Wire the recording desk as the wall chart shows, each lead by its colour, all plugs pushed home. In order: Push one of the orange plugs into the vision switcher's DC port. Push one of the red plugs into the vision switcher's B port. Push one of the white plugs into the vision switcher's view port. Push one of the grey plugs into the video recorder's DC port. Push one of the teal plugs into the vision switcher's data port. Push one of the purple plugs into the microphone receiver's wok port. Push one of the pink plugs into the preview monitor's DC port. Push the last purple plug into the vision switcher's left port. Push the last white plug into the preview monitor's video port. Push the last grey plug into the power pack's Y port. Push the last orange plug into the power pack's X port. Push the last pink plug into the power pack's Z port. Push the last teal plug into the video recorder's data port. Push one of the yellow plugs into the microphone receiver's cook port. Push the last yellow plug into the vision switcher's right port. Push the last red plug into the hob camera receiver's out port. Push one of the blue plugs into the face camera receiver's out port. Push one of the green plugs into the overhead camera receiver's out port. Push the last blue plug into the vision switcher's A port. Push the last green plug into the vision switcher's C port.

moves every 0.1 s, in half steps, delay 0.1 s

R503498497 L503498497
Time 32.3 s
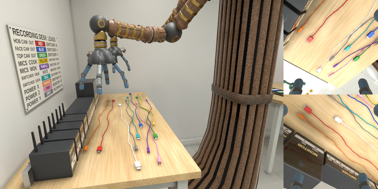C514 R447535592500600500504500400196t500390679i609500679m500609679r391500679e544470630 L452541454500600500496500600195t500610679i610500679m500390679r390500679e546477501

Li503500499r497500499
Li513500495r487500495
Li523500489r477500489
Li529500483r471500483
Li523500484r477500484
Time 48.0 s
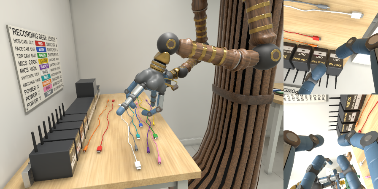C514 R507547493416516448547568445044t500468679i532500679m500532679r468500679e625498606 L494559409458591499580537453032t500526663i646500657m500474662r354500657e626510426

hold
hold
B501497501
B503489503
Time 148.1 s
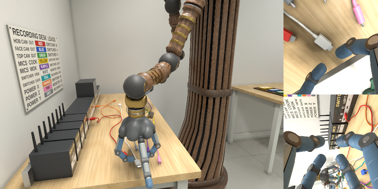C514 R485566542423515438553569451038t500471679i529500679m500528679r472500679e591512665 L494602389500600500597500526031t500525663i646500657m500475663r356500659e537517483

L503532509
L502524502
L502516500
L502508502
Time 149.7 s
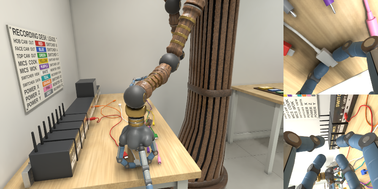C514 R485566542423515438553569451038t500471679i529500679m500528679r472500679e591513665 L493610391500600499596500528018t500518662i646500658m500481662r358500661e538518483

Lr508500506
Li492500506r505500504
hold
Li492500506r500500499
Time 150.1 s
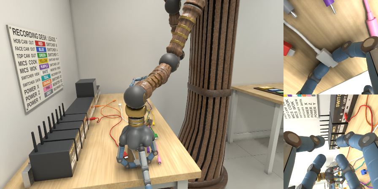C514 R485566542423515438553569451038t500471679i529500679m500528679r472500679e591512665 L493610392500600500596500528017t500517662i643500660m499481662r370500671e538518483

L504500499
L504494499r502500501
L504488499i492500506r508500504
L502482500
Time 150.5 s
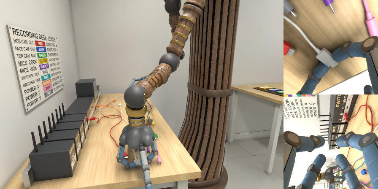C514 R485566542423515438553569451038t500471679i529500679m500528679r472500679e591513665 L493610391500600500596500528017t500517662i640500662m499481662r371500671e538518483

L502478502i492500506r507500504
L502472502i492500505r507500503
L502468500i492500505
L502466500i492500505
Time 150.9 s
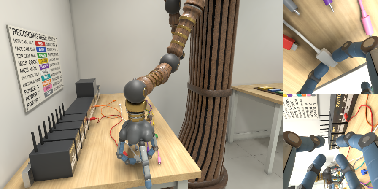C514 R485566542423515438553569451038t500471679i529500679m500528679r472500679e591512665 L493604391500600499596500528017t500517662i630500669m499481662r382500676e538518484

L502468500i492500505r502500501
L502480502i491500505
L502492502i492500504
hold
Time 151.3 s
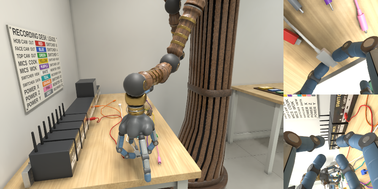C514 R485566542423515438553569451038t500471679i529500679m500528679r472500679e591512665 L494599391500600499596500528017t500517662i621500675m499481662r385500677e539519485

Li496500502
hold
L502508500
L502520500
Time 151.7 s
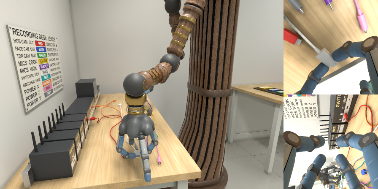C514 R485566542423515438553569451038t500471679i529500679m500528679r472500679e591512665 L494600391500600499596500528017t500517662i616500677m499481662r385500677e539519485

L502528502
L502528502e494498499
L502526502
L500526500
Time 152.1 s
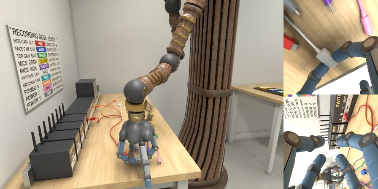C514 R485566542423515438553569451038t500471679i529500679m500528679r472500679e591513665 L494606391500600500596500528017t500517662i616500677m499481662r385500677e538518484

L502522502t500499499i505500498m501504498r494500497
Lt500503500i516500491m501499499r483500491
Lt500507501i524500485m500495501r472500482
Lt500507501m500494501
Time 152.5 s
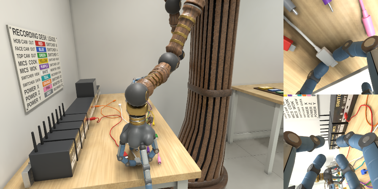C514 R485566542423515438553569451038t500471679i529500679m500528679r472500679e591513665 L494608391499600503596500528019t500520662i623500673m500481662r374500672e536517482

Li520500485m500494501r485500489
Lt500502500i515500487m500497500
Li507500494m500499500
Li499500501
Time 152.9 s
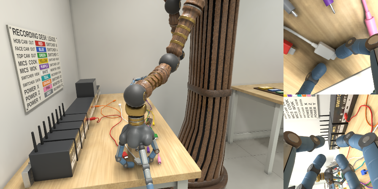C514 R485566543423515438553569451038t500471679i529500679m500528679r472500679e591513665 L493609392500600500596500528031t500525663i649500654m500475663r354500658e538518484

hold
hold
hold
hold
L502488500
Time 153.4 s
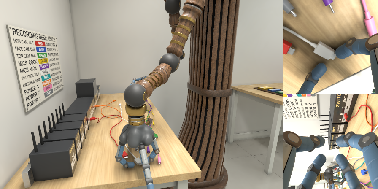C514 R485566542423515438553569451038t500471679i529500679m500528679r472500679e591513665 L493609391500600499596500528031t500525663i647500657m500475663r354500658e538518484

L502476500
L503466494
L506460487
L507456483502498502500
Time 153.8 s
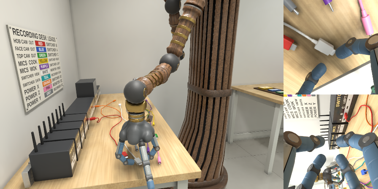C514 R485566542423515438553569451038t500471679i529500679m500528679r472500679e591513666 L494605391500600499596500528031t500525663i647500657m500475663r354500658e538518484

L507458483
L506470489
L503488496
hold
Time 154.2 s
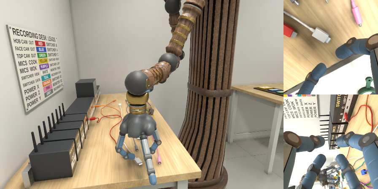C514 R485566542423515438553569451038t500471679i529500679m500528679r472500679e591513665 L495597387499600500596501529031t500525663i647500657m500475663r354500658e536517483

hold
L500510512500492500500
L500524524500484500500
L499538532498476498500e507504523
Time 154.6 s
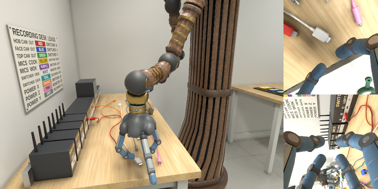C514 R485566542423515438553569451038t500471679i529500679m500528679r472500679e591513665 L494598389499600500594500533031t500525663i647500657m500475663r354500658e537518484

L499544534498474498500e505504523
L498540524500484500500
L503532509
L504524503
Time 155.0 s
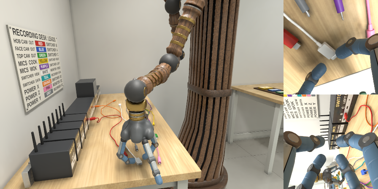C514 R485566542423515438553569451038t500471679i529500679m500528679r472500679e591513665 L494607394500600500589500546031t500525663i647500657m500475663r354500658e538519487

L502518500
hold
L502504500t500498501m500502501
Lt500496501m500504501
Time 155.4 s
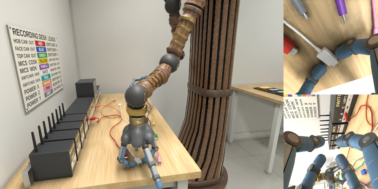C514 R485566542423515438553569451038t500471679i529500679m500528679r472500679e591512665 L494610394500600500589500546030t500525662i647500657m500475662r354500658e538519486

hold
Lt500496501m500504501
Lt500496501m500504501
Lt500496501m500504501
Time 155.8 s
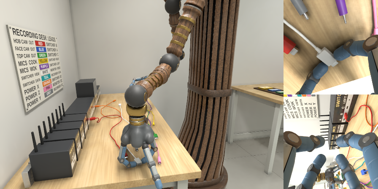C514 R485566543423515438553569451038t500471679i529500679m500528679r472500679e591513665 L494610394500600500589500546021t500520662i647500657m500479662r354500658e538518486

Lt500501500m499500500
Lt500499499i497500502m500503498r502500502
Lt500498497i493500506m500505496r507500506
Lt500497498i493500506r508500507
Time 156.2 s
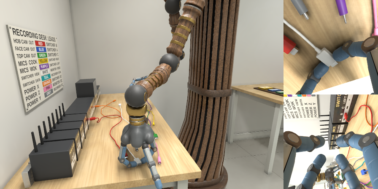C514 R485566543423515438553569451038t500471679i529500679m500528679r472500679e591513665 L494610394500600500589500546018t500519662i646500658m500481662r354500658e538519486

Lt500497499i492500506r508500507
Lr508500506
Li492500506r508500506
L504502501i492500506r507500505
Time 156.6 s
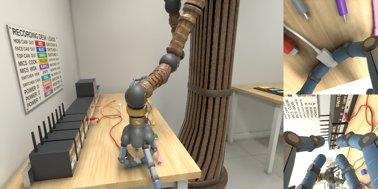C514 R485566542423515438553569451038t500471679i529500679m500528679r472500679e591513665 L494610394500600500589500546017t500518661i643500660m500481661r364500666e538518486

hold
L504496501
L504488501
L504482501i492500506r501500501
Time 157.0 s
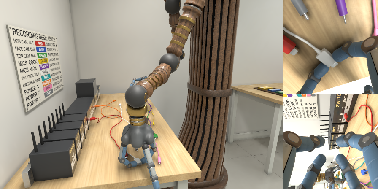C514 R485566542423515438553569451038t500471679i529500679m500528679r472500679e591513665 L494610394500600501589500546017t500518662i641500661m500481661r370500671e538518486

L502478500i492500506
L502474500i492500505
L502468502i492500505
L500466502i492500505r499500499
